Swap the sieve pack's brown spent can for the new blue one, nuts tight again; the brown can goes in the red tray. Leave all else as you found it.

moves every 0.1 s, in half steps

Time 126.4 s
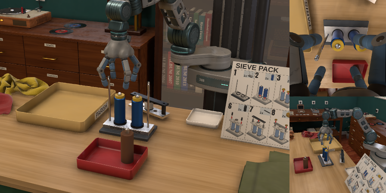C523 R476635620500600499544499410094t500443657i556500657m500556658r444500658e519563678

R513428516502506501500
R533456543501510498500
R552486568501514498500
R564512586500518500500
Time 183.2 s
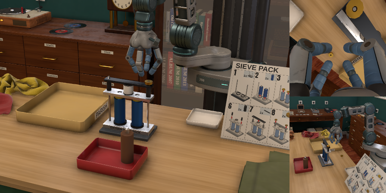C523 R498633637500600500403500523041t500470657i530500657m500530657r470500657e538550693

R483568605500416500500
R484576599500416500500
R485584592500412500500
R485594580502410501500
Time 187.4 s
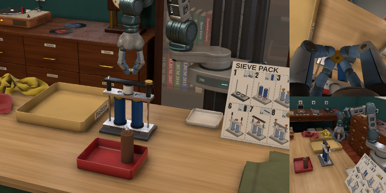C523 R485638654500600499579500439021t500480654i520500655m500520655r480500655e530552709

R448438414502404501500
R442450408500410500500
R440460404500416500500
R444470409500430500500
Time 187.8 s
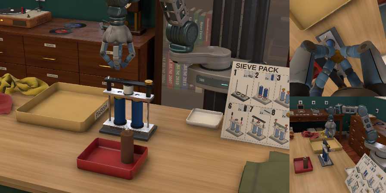C523 R472627635501600500600499500021t500480654i520500655m500520655r480500655e521558692

R452476422499448502500
R466482444499468502500
R478490465499486502500
R488496482499496502500
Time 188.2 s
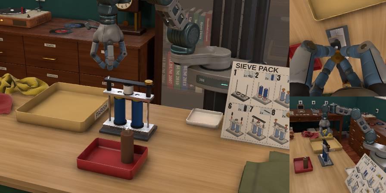C523 R466624625500600500598500520021t500480654i520500655m500520655r480500655e514565679

hold
hold
hold
R501508498t500524486r539500471
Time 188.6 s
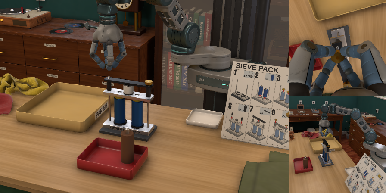C523 R465624625500600500598500520021t500480654i520500655m500520655r480500655e514566678

R500518500
R500522500
R500520500
R502520501
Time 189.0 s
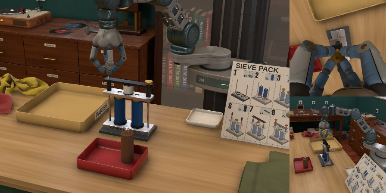C523 R465628624500600500598500520021t500480654i520500655m500520655r480500655e514566678

R502518501
R500516500
R500514500
R500512500
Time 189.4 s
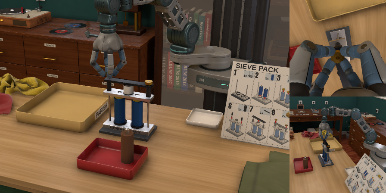C523 R466632624500600500598500520021t500480654i520500655m500520655r480500655e514566679

R500510500
hold
hold
R498500499500550500500
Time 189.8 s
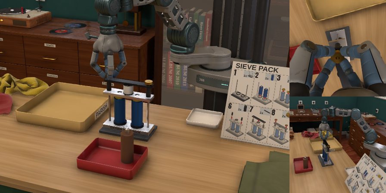C523 R466633625500600500599500516021t500480654i520500655m500519655r480500655e513566679

R498500499500600500500
R498500499500618500500
R498500499500618500500
R498500499500618500500
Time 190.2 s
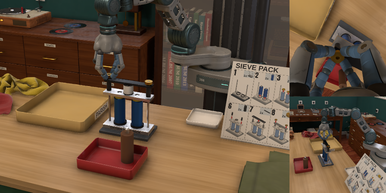C523 R466633624500600500576500435021t500480654i520500655m500520655r480500655e515565677

R500500500500618500500
R499500502500620500500
R499502502500620500500
R500500500501618498500
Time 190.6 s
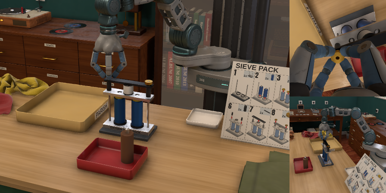C523 R466633624500600499496499400021t500480654i520500655m500519655r480500655e516563676

R500500500501618498500e502500494
R500502500500618500500
R500500500500618500500
R500500500500620500500t500523487i461499472r539499471
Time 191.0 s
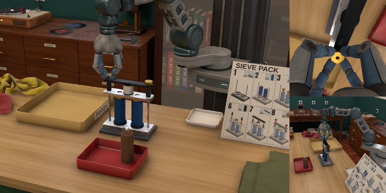C523 R465633624500600500420500440021t500480654i520500655m500519655r480500655e517562674

R500502500500620500500
R500502500500618500500
R500500500498618499500
R500500500498618499500
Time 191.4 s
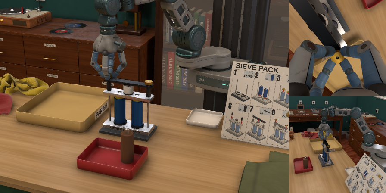C523 R465633624500600500403500525021t500479655i520500655m500519655r480500655e519562672

R500502500500618500500
R500502500500618500500
R500502500500620500500i461499471r539499470
R500502500500620500500
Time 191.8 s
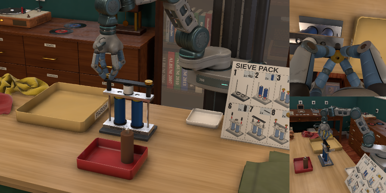C523 R465633625500600500459500591021t500479655i520500655m500519655r480500655e521561670

R500502500500618500500i461499471r539499470
R500502500500618500500i461499471r539499470e503500495
R498502499500610500500i461499471r539499470
R498502499500570500500i461499471r539499470
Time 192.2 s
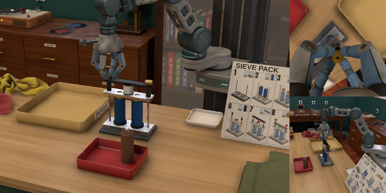C523 R466633625500600500538500592021t500479655i520500655m500519655r480500655e523562668

Ri461499471r539499470
Ri461499471r539499470
Ri461499471r539499470
Rt500518491i469499480m500471481r531499479
Rt500506498i489500495m500489495r512500495
R498500499500496500500t500499500i501500500m500501500r499500500
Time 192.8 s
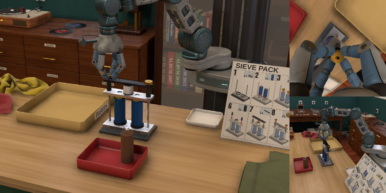C523 R466633625500600500543500590022t500479655i521500656m500520655r479500656e523562668

R498500499500490500500t500497500i503500500m500503500r497500500
R498500499500478500500t500495500i505500500m500505500r495500500
R500498500500444500500t500491501i509500501m500509501r491500501
R500496500500408500500i509500501m500510501r491500501
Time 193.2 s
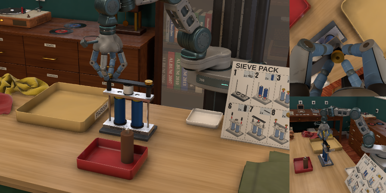C523 R465633624500600501513499599037t500471656i527500656m500527656r473500656e522562668

R500496500500390500500t500495501m500507501
R500498500498386499500t500498501i503500501m500503501r497500501
R500498500498386499500t500499501m500501501
R500498500500388500500i501500501
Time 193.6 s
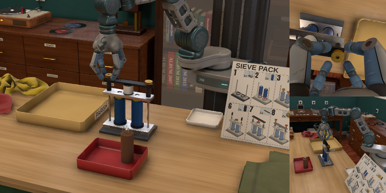C523 R465632625500600500434500575045t500468657i532500657m500532657r468500657e521561670

R500500500500388500500
R500500500500388500500
R500500500500388500500
R500498500500388500500
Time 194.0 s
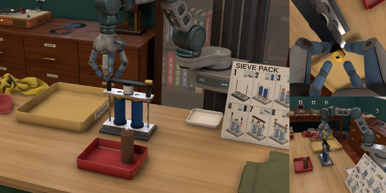C523 R465632624500600500401500511046t500468657i533500658m500532657r468500657e520562672

R500498500500388500500
R500500500500388500500e485506514
R500500500500388500500
R499500502501388498500
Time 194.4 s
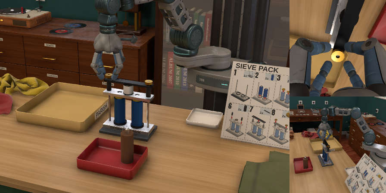C523 R465632625500600500433500426046t500468657i533500658m500532657r468500657e517562675

R501500498501386498500
R501500498500388500500
R499498502500388500500
R499498502500388500500
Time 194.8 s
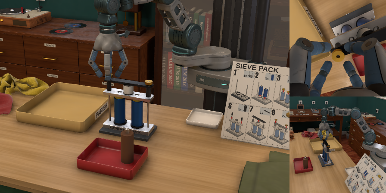C523 R465632625500600500512500401046t500468657i533500658m500532657r468500657e516564676

R501500498500388500500
R500500500500388500500
R502498501500388500500
R500500500500388500500
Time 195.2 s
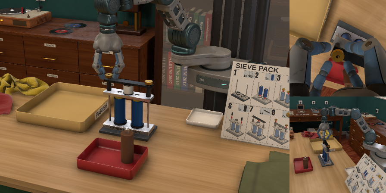C523 R466632625500600500582500443046t500468657i533500658m500532657r468500657e515565677

R500500500500388500500
R500502500500388500500
R500502500499386502500e493510510
R500502500499394502500
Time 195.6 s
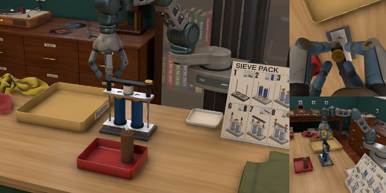C523 R465632624500600500597500524046t500468657i533500658m500532657r468500657e514566678

R502502501500434500500
hold
R500500500
hold
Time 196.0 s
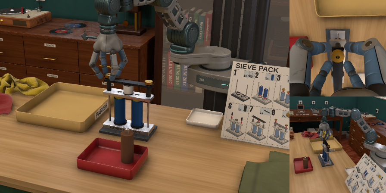C523 R466632625500600500591500542046t500468657i533500658m500532657r468500657e513567679

hold
hold
hold
R500502500
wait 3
R501498498t500511500i488500500m500488500r512500500
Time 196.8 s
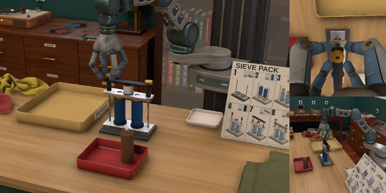C523 R465633625500600500591500541046t500468657i533500658m500532657r468500657e513567679

R501496498500504500500
Rt500503500i497500499m500497499r502500499
R500500500500504500500t500508496i486500494m500487494r513500494
R500500500500506500500t500516492i474500486m500475487r525500487
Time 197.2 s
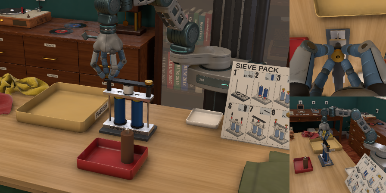C523 R466632624500600500592500539028t500476657i523500657m500523656r477500656e513567678

R500500500500514500500t500525487i463500477m500464478r536500478
R500498500500552500500t500523487i464500476m500465477r535500477
R500500500500592500500t500518491i470500482m500471483r529500483
R500500500500610500500t500519490i468500480m500469481r531500481
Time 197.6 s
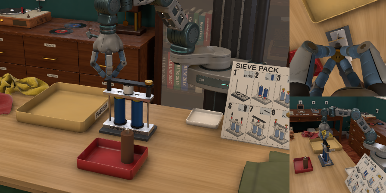C523 R466632624500600500600500502021t500480655i520500656m500520656r480500656e514566678

R500498500500612500500t500522488i464500476m500465477r535500477
R500500500500614500500t500525485i461500472m500462473r538500473
R500500500500614500500t500526484i459500470m500460470r540500470
R500500500500612500500
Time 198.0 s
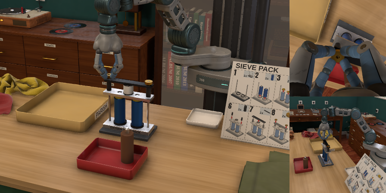C523 R465632624500600500568500426021t500480655i520500656m500520656r481500656e515564677

R500500500500612500500
R500500500500614500500
R500500500500614500500e501498496
R500500500500614500500
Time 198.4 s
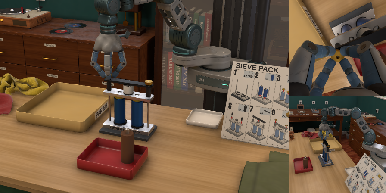C523 R465632624500600500489500401021t500480655i520500656m500520656r481500656e516563676

R500500500500612500500
R500500500500612500500
R500500500498614499500
R500500500498614499500
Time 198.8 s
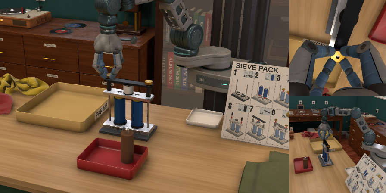C523 R465632624500600500418500443021t500480655i520500656m500520656r481500656e518562674

R501500498500612500500
R501500498501612498500
R501500498500614500500
R500500500500614500500
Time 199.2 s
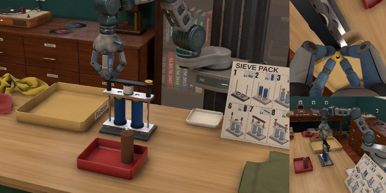C523 R466633625500600500403500524021t500480655i520500656m500520656r480500656e520561672

R500500500500612500500
R498500499500612500500
R498500499500614500500
R498500499499614502500
